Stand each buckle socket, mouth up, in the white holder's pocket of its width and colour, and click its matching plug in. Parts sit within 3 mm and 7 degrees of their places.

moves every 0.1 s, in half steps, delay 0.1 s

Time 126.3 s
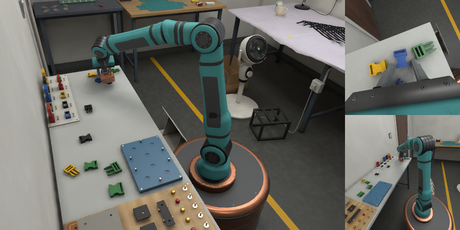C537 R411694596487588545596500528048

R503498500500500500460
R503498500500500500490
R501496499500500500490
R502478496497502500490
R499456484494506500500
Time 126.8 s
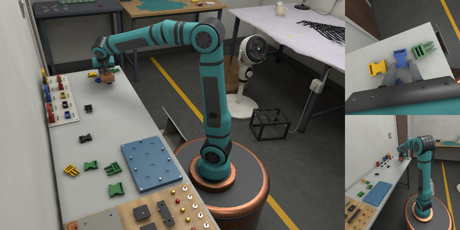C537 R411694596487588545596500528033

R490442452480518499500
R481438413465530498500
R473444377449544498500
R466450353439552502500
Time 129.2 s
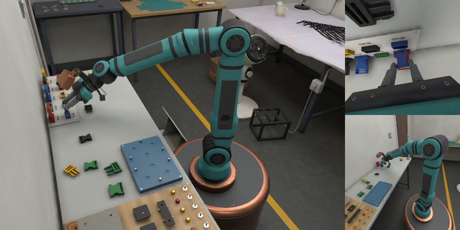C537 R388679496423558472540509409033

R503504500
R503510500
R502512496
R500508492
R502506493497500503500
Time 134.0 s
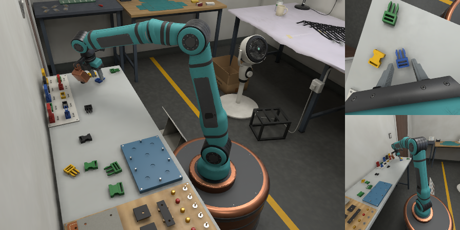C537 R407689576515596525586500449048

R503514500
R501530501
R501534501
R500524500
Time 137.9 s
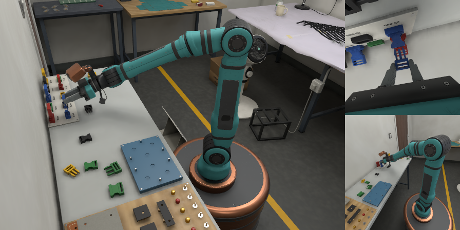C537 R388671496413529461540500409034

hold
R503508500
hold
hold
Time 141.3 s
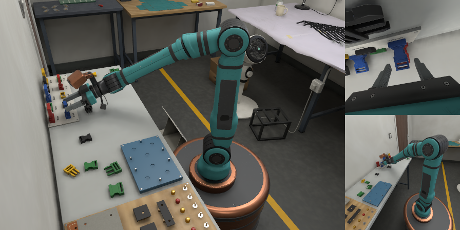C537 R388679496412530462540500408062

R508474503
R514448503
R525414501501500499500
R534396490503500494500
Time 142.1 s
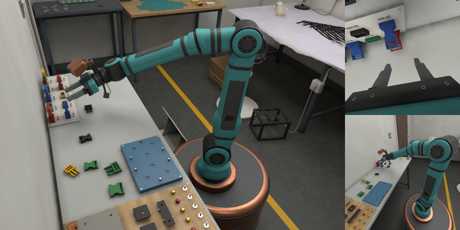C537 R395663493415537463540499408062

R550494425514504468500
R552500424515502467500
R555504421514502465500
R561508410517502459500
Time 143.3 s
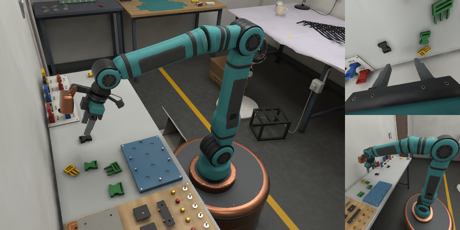C537 R426669443464592487535500406062

R592542350522502433500
R591546351520504434500
R589550356520504434500
R583552367519504438500
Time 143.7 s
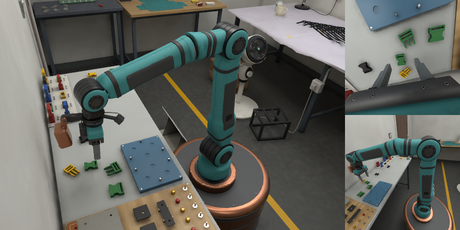C537 R438674422494600499533501406062

R573554385514502445500
R557550408511502456500
R542546436507502469500
R525536460503502480500
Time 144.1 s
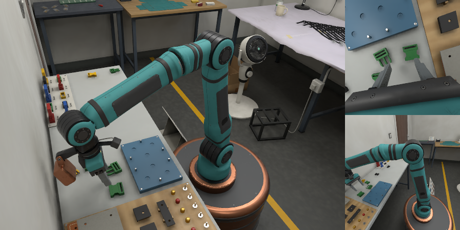C537 R452684401527596510532501405062

R515522481
hold
hold
hold
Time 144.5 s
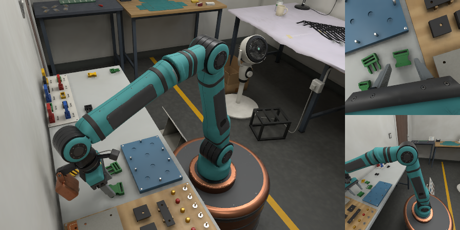C537 R455688395535593512531500405062

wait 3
R500498500
hold
hold
R501498501
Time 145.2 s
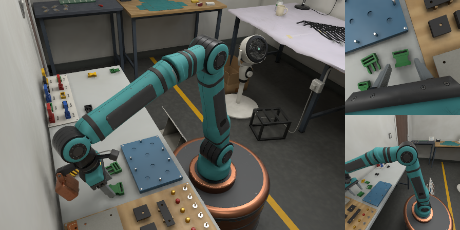C537 R455689395535593512531500405062

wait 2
R503516503
R503532503
R503534503
R501524501
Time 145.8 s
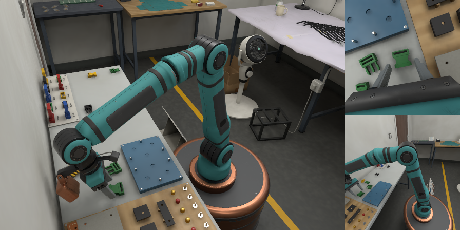C537 R455692396536593512531500405062

R501510501
R501504501500500500460
R501500501500500500460
R501500501500500500460
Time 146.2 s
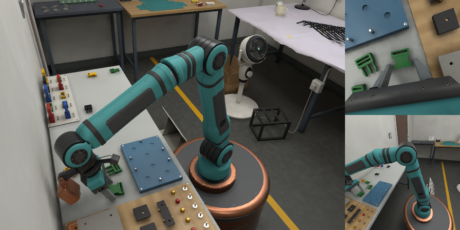C537 R455694396536593512531500405048

R501498501500500500490
R501496501500500500490
R500476506499498501490
R498452516498498504500
R490422536498498513500
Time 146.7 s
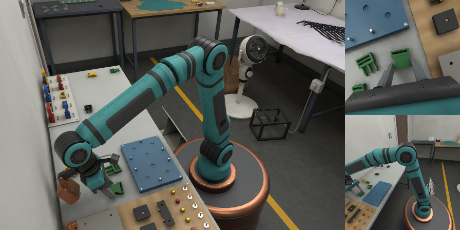C537 R455693396535593512531500405046

R481404565497496520500
R465398594495494530500
R454404617493492537500
R441414633492490544500
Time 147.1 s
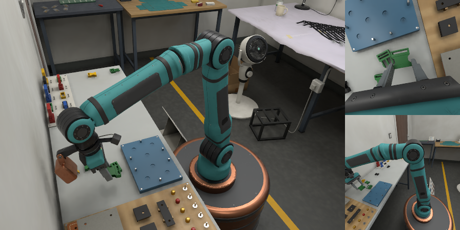C537 R451679406525596510533501406046

R432426641492490546500
R425436645490490548500
R418446646490490548500
R414454645489492549500
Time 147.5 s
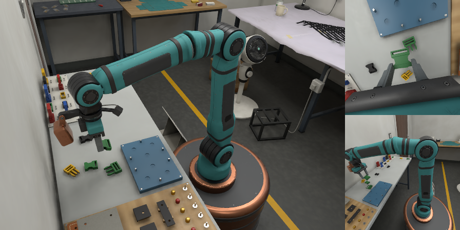C537 R440668427501600505537504407046

R408460644489492549500
R404466643487492551500
R399472641487492551500
R395478640487494551500
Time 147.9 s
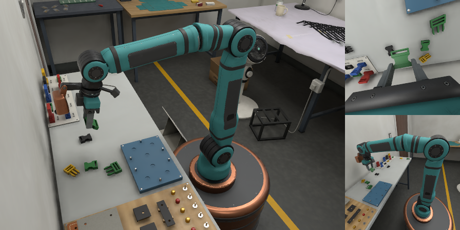C537 R425662449476597497540507409046

R391484638486494549500
R388490635486494549500
R384494634484494548500
R380500629484496548500
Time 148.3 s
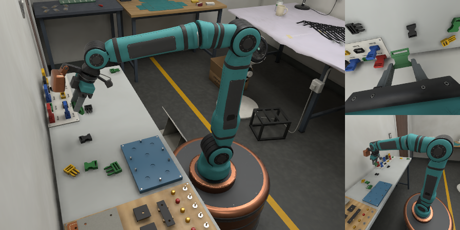C537 R408659470453587487542509410046

R377508626483496546500
R375518624483498546500
R375526621482498545500
R376538614482498542500
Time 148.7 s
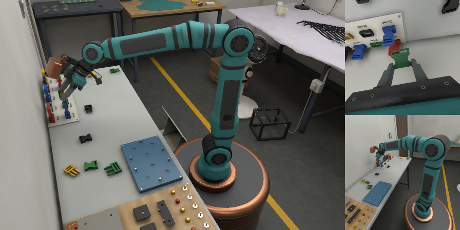C537 R388661489434572478542510410046

R382550603482500539500
R398562587485500533500
R419570568488502525500
R445568546492502518500
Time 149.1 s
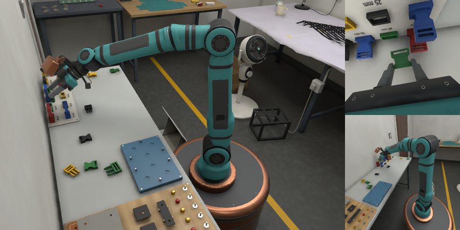C537 R370669504422555470541509409046

R468560527
R485542514
hold
hold
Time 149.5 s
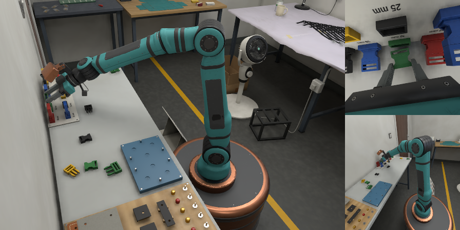C537 R364679509418549470540509409046

hold
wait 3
R503496497
hold
hold
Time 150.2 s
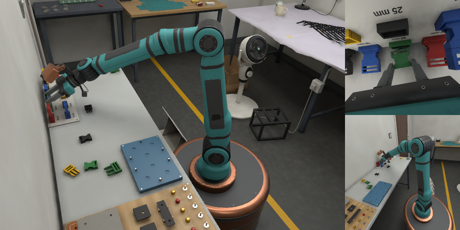C537 R364679509418549470540510409046

hold
hold
R504502499501498501500
R504508499
R503508494
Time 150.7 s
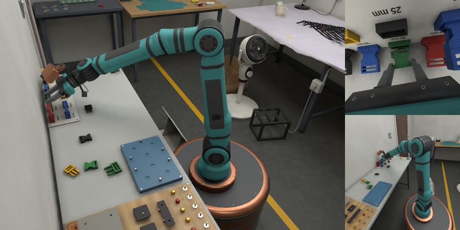C537 R364679509418549469540510409046

R500506492
R502506493497500503500
R503508500491500505500
R506514503486500508500
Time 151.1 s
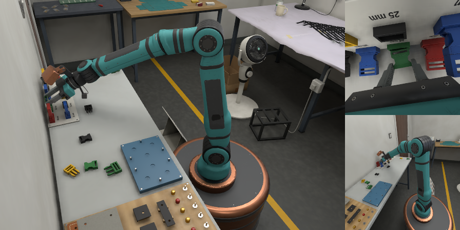C537 R364681508418548469540510409046

R505518506484500509500
R505514506488500508500
hold
hold
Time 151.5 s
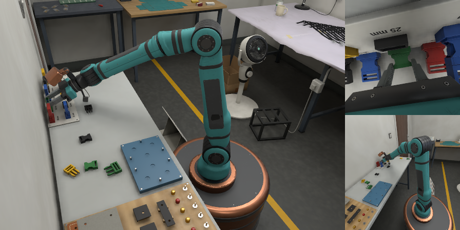C537 R364684509416542466540505408046

hold
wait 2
R503498500500500500515
hold
hold
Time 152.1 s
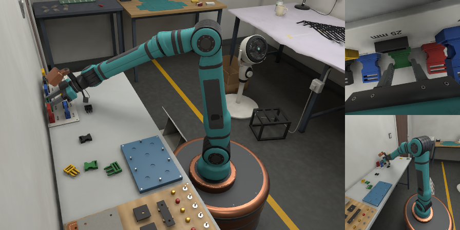C537 R364684509416542466540505408047

hold
R504484502
R508462503
R518430502
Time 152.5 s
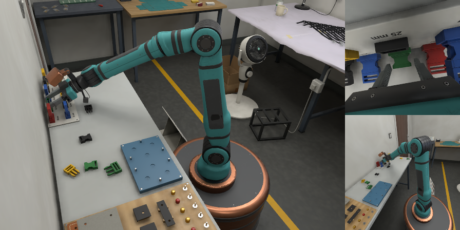C537 R364684509416542466540505408061

R531400498
R555398473500498497500
R583418436503496492500
R606452403505494487500
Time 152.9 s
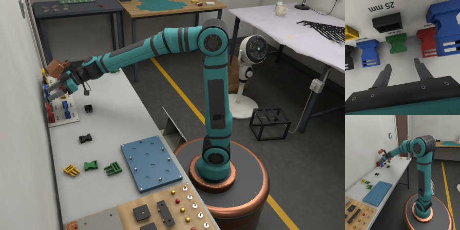C537 R368672508416542465540505408061

R620478382506494486500
R626496374506494486500
R626504371506494486500
R626512371505492485500
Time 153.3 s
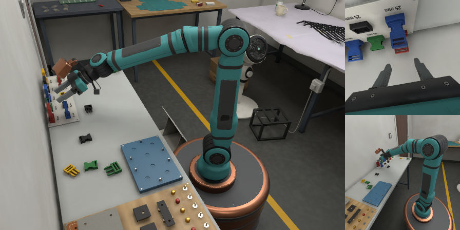C537 R385666492420549464543504410061

R626516371505492485500
R623520371505492485500
R623520371505492485500
R623524371505492485500
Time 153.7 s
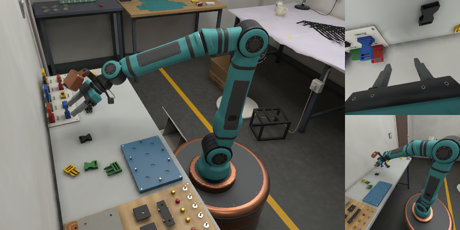C537 R402668474425555463546504411061

R623526371505492485500
R623530371506494486500
R623532371505494485500
R621536372503494486500
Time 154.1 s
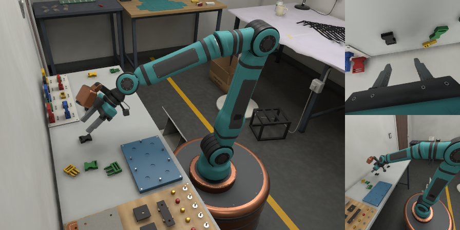C537 R424673451432563463550503413061

R617540373503492486500
R607544383503492486500
R595546397505494487500
R576544420503496489500
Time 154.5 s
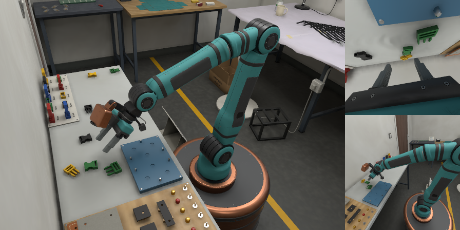C537 R442679432437568462553501415061

R554542444
R534534466
R519522482500498497500
hold
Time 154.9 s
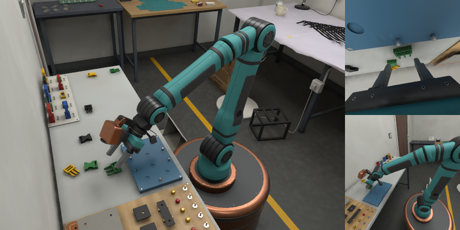C537 R452686421441572463554501416061

hold
hold
hold
R500498500
hold
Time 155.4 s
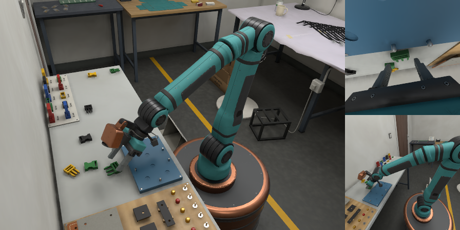C537 R453688420442572462554500416061

R499500501
hold
hold
hold
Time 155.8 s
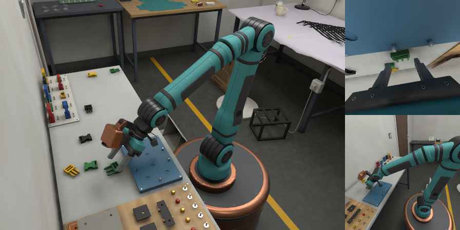C537 R453688420442572462554500416061

R501514501
R501530504
R501534504
R501524504
R501512501
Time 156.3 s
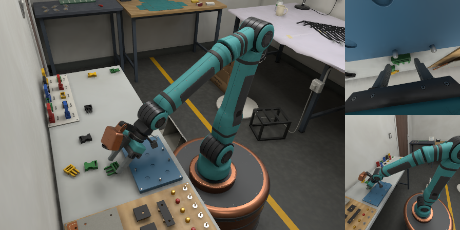C537 R453691420442572462554500416061

R501504501500500500460
R501500501500500500460
R501498501500500500460
R501498501500500500490
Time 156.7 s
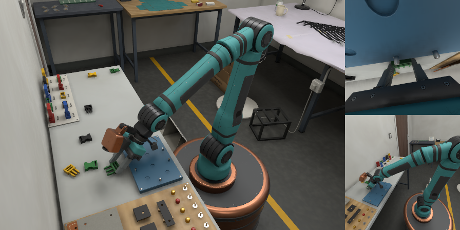C537 R453693421442572462554500416047

R500494500500500500490
R496478507501506499490
R487456515503516494500
R468436536508536485500
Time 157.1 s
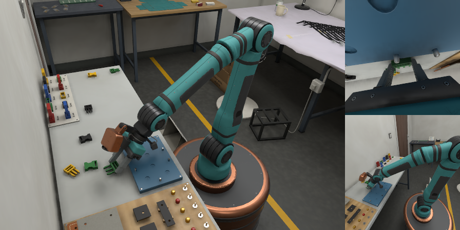C537 R452692421442572463553500415047

R449426556509558475500
R428426576511578465500
R418430588510592458500
R412438596507598455500
